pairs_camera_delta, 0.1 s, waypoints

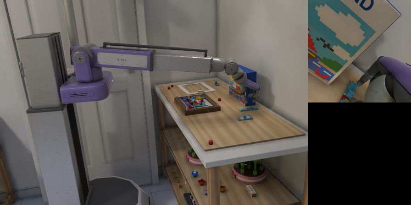R 505 -8 1512, 8 94 32, 99 -11 9, 11, tips 15 27 122, 15 69 123, 6 36 86, -9 32 78, -18 32 70. Base. Camera 582, -8 -94 -33

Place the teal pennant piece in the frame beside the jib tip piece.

position x=+1 y=+16 z=+8 grip=-8 thumb thumb_x=+0 thumb_y=+5 thumb_z=+0 index index_x=+1 index_y=-7 index_z=-1 middle middle_x=+0 middle_y=+0 middle_z=+0 ring ring_x=+0 ring_y=-1 ring_z=-1 little little_x=+0 little_y=+0 little_z=+0 | base forward=+0 left=+1 turn_left=+0.0
